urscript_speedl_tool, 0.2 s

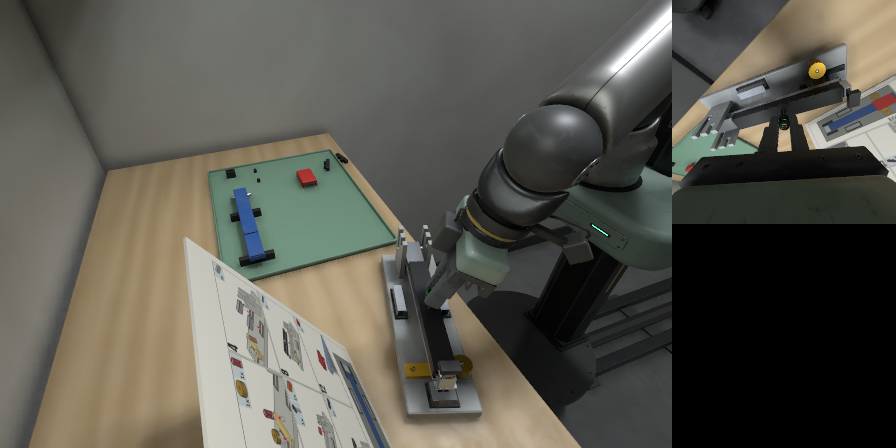R 122 368 318, -31 95 8, -25 0 -97, 15. Camera 469, -2 62 78, 100 2 0

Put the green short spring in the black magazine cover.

speedl(in_tool([0.007, 0.000, 0.018, 0.00, 0.00, 0.00]), a=5)
rq_move(229)
